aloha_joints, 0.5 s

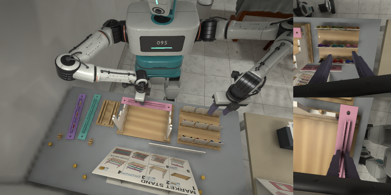R joints 104 28 -117 131 86 -68 21, 292 -101 892, 0 -1 -100, -99 17 0, 13. L joints 130 54 -123 111 111 -83 49, 418 272 1038, 0 0 -100, 0 100 0, 60. Torso joints 386. Base. Camera 703 -53 1730, -47 -3 -88, -1 100 -2
[2.267, 0.945, -2.155, 1.933, 1.935, -1.448, 0.847, 0.47, 1.812, 0.495, -2.037, 2.293, 1.504, -1.179, 0.359, 0.10, 0.386, 0.000, 0.000, 0.000]

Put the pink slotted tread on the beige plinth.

[2.268, 0.946, -2.155, 1.934, 1.935, -1.449, 0.848, 0.47, 1.806, 0.495, -2.039, 2.294, 1.494, -1.178, 0.364, 0.00, 0.385, 0.000, 0.000, 0.000]
